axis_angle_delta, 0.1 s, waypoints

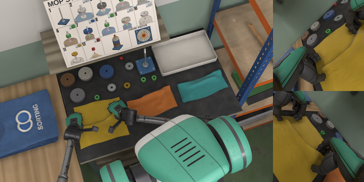R 450 94 18, 6 2 -100, 95 30 6, 46, tips 15 14 125, 21 74 125, 4 74 125, -12 75 122, -27 80 110. L 474 273 17, 4 -2 -100, -98 21 -5, 45, tips 15 -14 124, 21 -74 125, 4 -74 125, -13 -75 121, -27 -79 109. Base. Camera -193 180 1709, 39 -13 -91, -39 -92 -4

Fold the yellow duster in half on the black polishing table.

right position: 0.0 0.0 -0.1; rotation: -0.79 0.61 -0.03 0.7; gripper: 3.9; thumb: 0.0 0.4 0.0; index: 0.0 -0.3 0.0; middle: 0.0 -0.4 0.0; ring: 0.0 -0.5 0.0; little: 0.0 -0.2 0.0
left position: 0.0 0.0 0.0; rotation: 0.34 0.94 0.01 0.4; gripper: 4.0; thumb: 0.0 -0.4 0.0; index: 0.0 0.3 0.0; middle: 0.0 0.3 0.0; ring: 0.0 0.4 0.0; little: 0.0 0.5 0.0
base: 0.0 0.0 0.0
